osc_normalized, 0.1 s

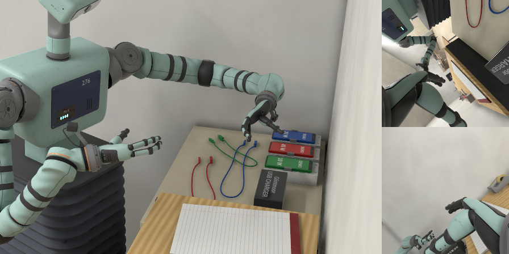R 430 -94 331, -1 99 10, 100 0 6, 81, tips 13 -10 103, 18 89 104, 3 90 105. L 575 264 242, 79 -54 -29, 58 82 5, 81, tips 13 10 103, 18 -89 104, 3 -90 105. Base. Camera 1261 -1042 955, -53 73 -43, 81 59 2

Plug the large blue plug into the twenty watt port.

[0.000, 0.000, 0.000, 0.000, 0.000, 0.000, -1.00, 0.000, 0.000, 0.000, 0.000, 0.000, 0.000, 0.000, 0.000, 0.000, -0.114, 0.241, -0.201, 0.297, 0.113, -0.106, -1.00, 0.000, 0.000, 0.000, 0.000, 0.000, 0.000, 0.000, 0.000, 0.000, 0.000, 0.000, 0.000]
